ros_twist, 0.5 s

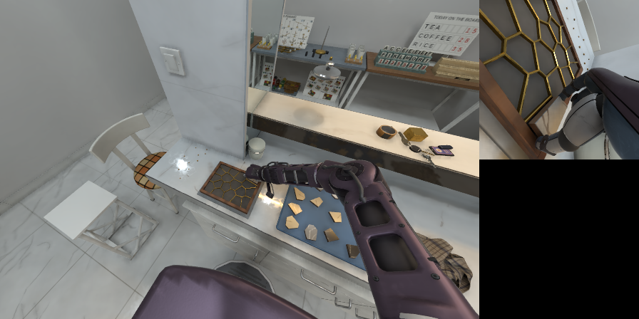R 508 135 41, 38 5 -93, -9 100 2, 38, tips 13 5 105, 13 73 105, 5 38 54, -9 35 48, -18 35 44. Base. Camera 121 30 687, 56 25 -79, 41 -91 0

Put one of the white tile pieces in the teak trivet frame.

twist: {linear: {x: 0.000, y: 0.001, z: -0.003}, angular: {x: 0.00, y: 0.00, z: 0.00}}
gripper: {position: 0.043}
thumb: {thumb_x: 0.000, thumb_y: -0.024, thumb_z: 0.000}
index: {index_x: -0.002, index_y: 0.025, index_z: 0.000}
middle: {middle_x: 0.000, middle_y: 0.000, middle_z: 0.000}
ring: {ring_x: 0.000, ring_y: 0.000, ring_z: 0.000}
little: {little_x: 0.000, little_y: 0.000, little_z: 0.000}
cmd_vel: {linear: {x: 0.000, y: 0.000}, angular: {z: 0.000}}
